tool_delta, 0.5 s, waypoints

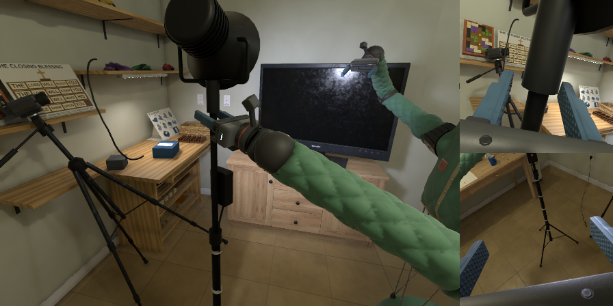R 583 17 1193, -66 44 -61, -68 0 73, 110. L -53 105 611, -70 -27 66, 68 0 73, 49. Base. Camera 1458, 0 32 95, 100 0 0

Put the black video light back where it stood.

R500501500 L506499502500500500452
